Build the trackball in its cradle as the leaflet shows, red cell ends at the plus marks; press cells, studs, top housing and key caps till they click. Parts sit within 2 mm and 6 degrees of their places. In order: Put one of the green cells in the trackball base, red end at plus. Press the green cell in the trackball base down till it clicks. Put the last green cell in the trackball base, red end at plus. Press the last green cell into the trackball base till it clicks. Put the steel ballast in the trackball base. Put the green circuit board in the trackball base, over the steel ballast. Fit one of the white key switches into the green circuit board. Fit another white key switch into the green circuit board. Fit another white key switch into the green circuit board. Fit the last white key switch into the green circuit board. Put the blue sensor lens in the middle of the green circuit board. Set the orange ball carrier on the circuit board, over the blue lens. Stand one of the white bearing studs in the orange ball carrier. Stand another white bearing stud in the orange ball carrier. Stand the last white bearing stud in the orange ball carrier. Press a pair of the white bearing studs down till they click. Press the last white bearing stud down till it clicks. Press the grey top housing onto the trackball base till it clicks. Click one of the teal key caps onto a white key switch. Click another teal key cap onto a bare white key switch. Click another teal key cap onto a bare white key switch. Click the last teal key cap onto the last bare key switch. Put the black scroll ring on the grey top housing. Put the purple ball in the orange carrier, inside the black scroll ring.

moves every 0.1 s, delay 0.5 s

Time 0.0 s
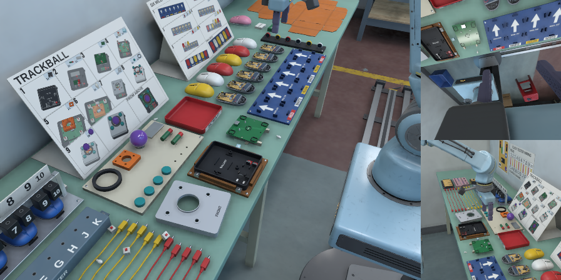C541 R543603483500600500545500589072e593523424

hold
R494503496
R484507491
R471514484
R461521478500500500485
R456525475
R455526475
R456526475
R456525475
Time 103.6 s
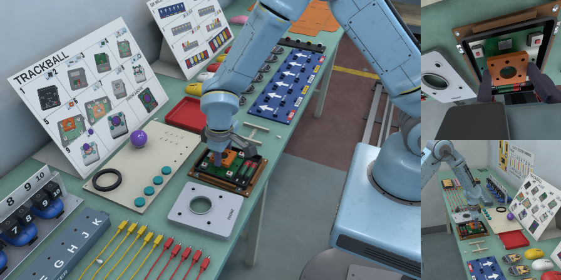C541 R504664417500600500545500589055e550545418

hold
R500501500
hold
hold
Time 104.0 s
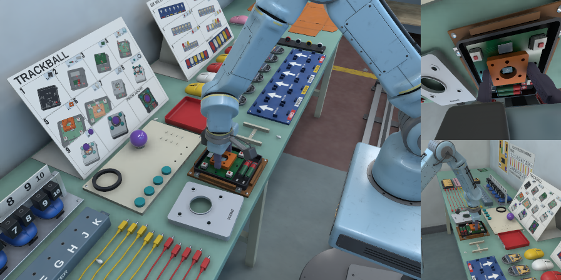C541 R504666417500600499545501589055e548546419

R500501500500500500510
R500501500500500500505
hold
hold
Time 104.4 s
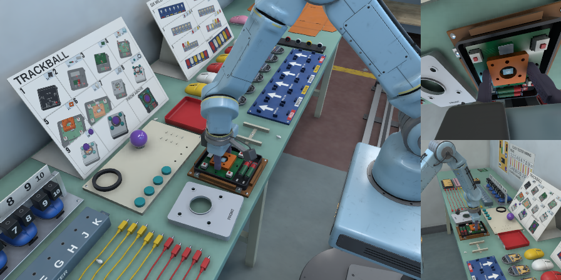C541 R504667417500600499545500589055e548547419

hold
hold
R500499499
R499498498
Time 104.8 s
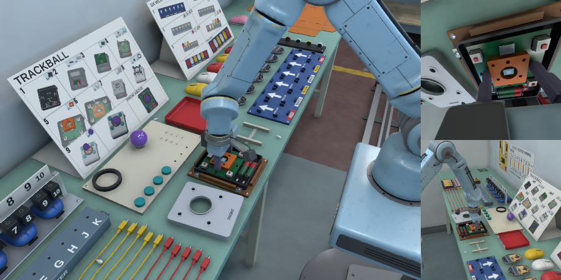C541 R504667417501600500545500590060e548547419

R499494498
R499488499
R497482498
R493480493
R481486480500500501500
R469493468501500502460
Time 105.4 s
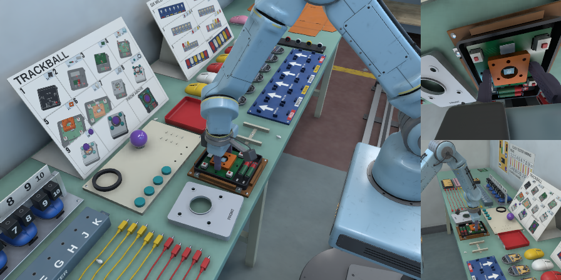C541 R504667417501600499545500589060e548547419

R463500462501499502460
R463503461501499502460
R462505461501500502464
R461505460501500503500
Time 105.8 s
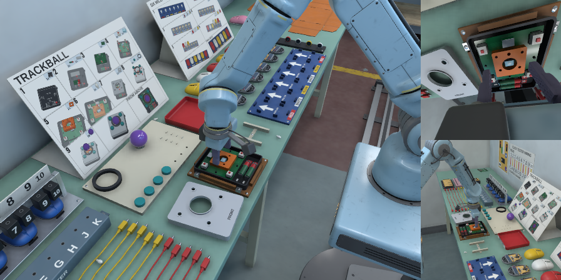C541 R503660415500600500545500589060e551543417

R462504460501500503500
R463503461501500503500
R462504461501500502500
R462505460501500502500e481531476
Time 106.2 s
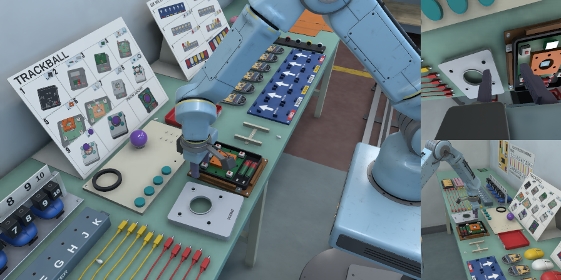C541 R488659400498600501544500590040e545548408

R462505460502500503500e482534475
R463504461501500503500
R465504463501499503500
R467504466
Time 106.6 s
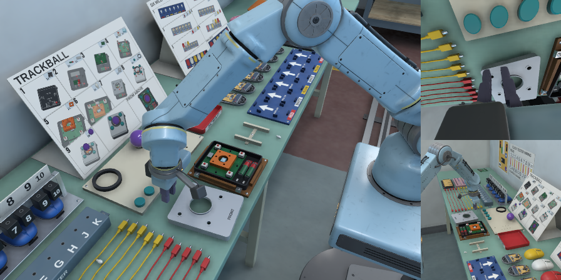C541 R471661383494600503544500590016e536558396

R471503470501500502500
R474503475
R482503482500500502500
R492503492
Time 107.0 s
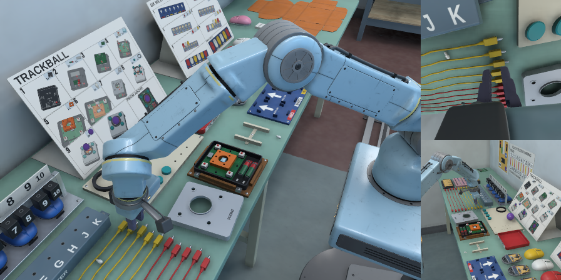C541 R455663366491600505544500590016e528573384

R498502499
R500501500
hold
R500500500
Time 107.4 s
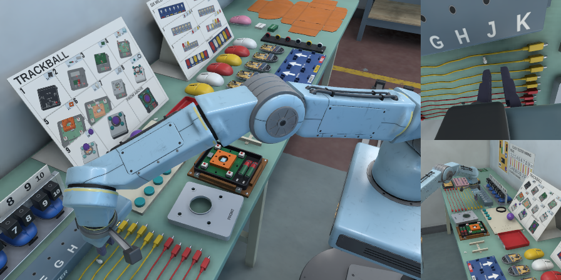C541 R442664353489599506544499590016e523593374

hold
hold
R499507500503501505500
R499514500505503509500
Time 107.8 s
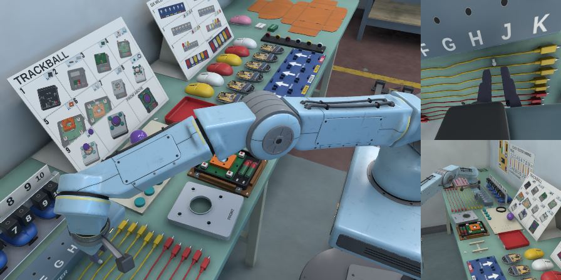C541 R440665351488599506543500590016e522597372

R501516500504502507500
R500513501
R500508501500500501500
R501503501
hold
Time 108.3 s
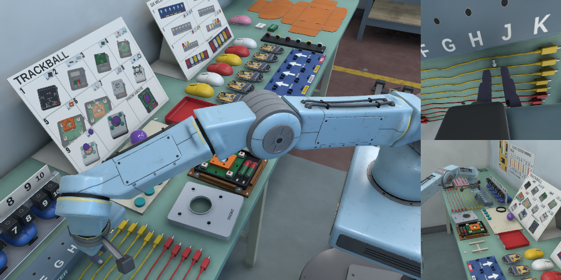C541 R440666351485599508544500590016e523596372

hold
R500500500500500500490
hold
hold
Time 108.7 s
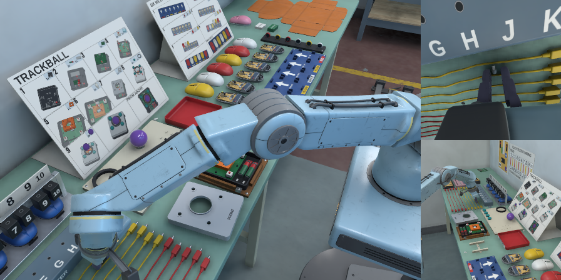C541 R440672351479597511546500589016e523595370

hold
hold
hold
R504489504499500498497
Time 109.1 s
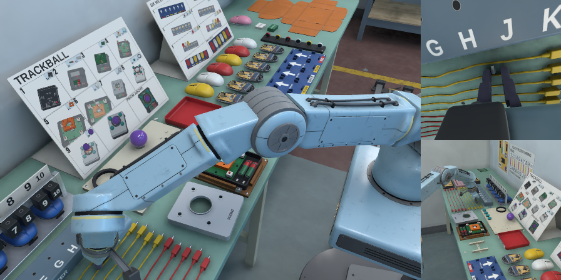C541 R440672351479597511546500589013e523594371

R510479511498499494500
R521479525495497488500
R532488537493496482500
R537493543492496478500
R539495544492496477500
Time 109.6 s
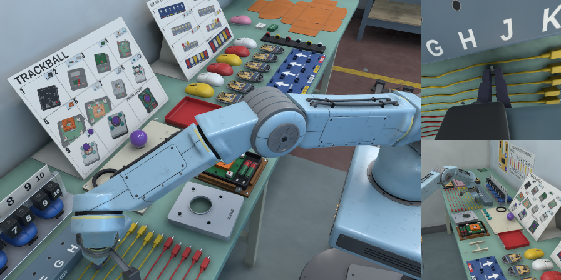C541 R440672351479597511545500589007e523594371

R539497544492496477500
R539497544492496477500
R539497544492496477500
R539496544492496477500
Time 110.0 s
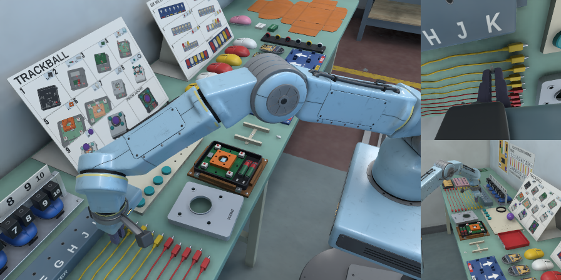C541 R451664363498600503542498591006e524583381

R539495544492496478500
R538496545492495477500
R537495545492495477500
R537495545492496477500
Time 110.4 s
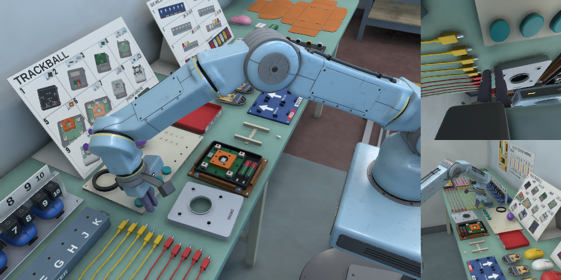C541 R467662382531595492535496594006e524579397

R538495545492496477500e501512531
R536497543493496478500
R529502535494497482500
R521507525496497487500
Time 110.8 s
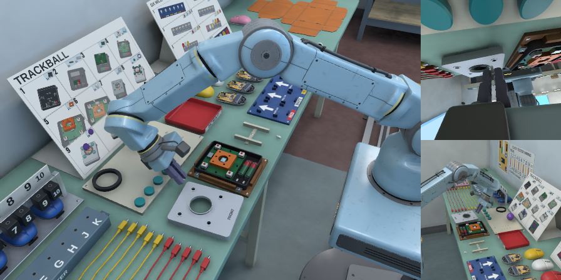C541 R484660401561578485528497596006e524579411

R512507514498498493500
R504505505499499497500
R501503501
hold
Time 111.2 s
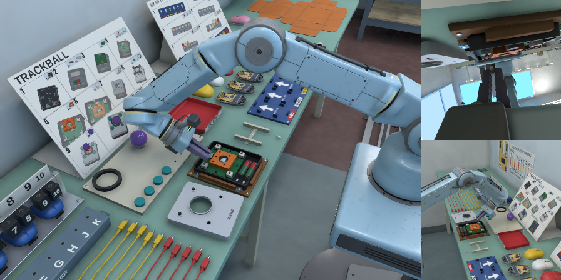C541 R499658420582553481522500598006e524584423

R500501500
hold
hold
hold
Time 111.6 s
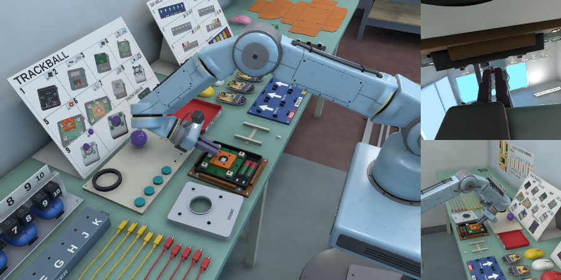C541 R503660425587545481520501598006e524588427

hold
R500501500
R500502500
R500504500
R500505500
R500505500
hold
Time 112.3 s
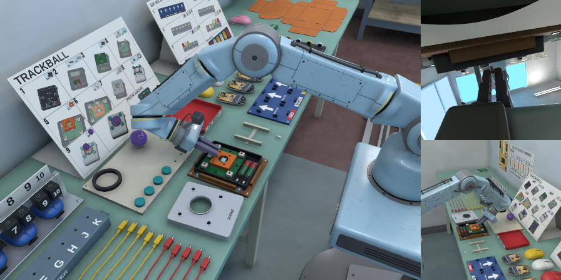C541 R503661425587545482520501598006e523589427

hold
hold
R500500500500500500507
hold
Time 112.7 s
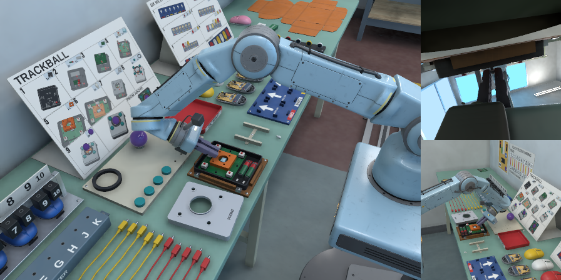C541 R503662425587545482520501598006e523590427

hold
hold
hold
hold
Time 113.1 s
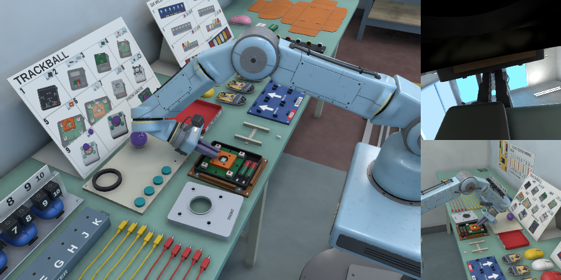C541 R503663425587545482520501598006e523590427

R500500499
R500500498
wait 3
R500498500
R500492500e500493500
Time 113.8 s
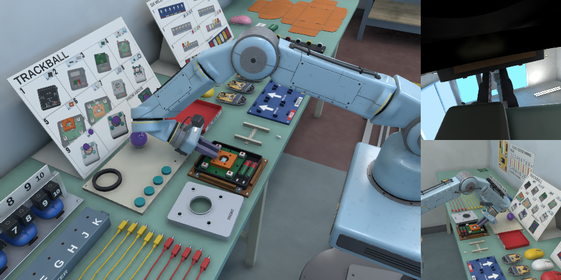C541 R503663425587545482520501598013e523590427

R500484500e500485500
R500477500e501478500
R500476500e501477500
R500479500e500480500
R500481500e500482500
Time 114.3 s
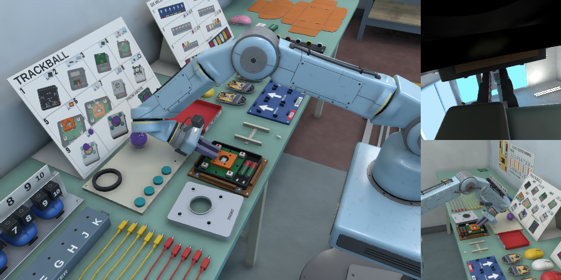C541 R503663424587545482520501598013e523590427

R500484500e499484500
R500483500e499483500
R500484500e499483500
R500488500e498487501
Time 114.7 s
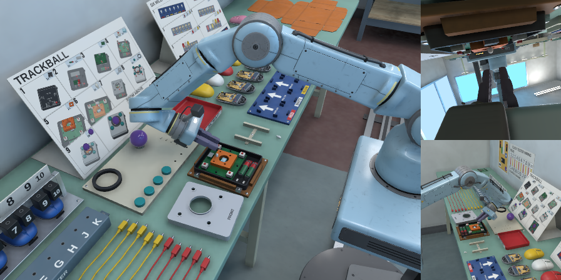C541 R503654424587545482520501598013e523581427

hold
hold
hold
R500499500
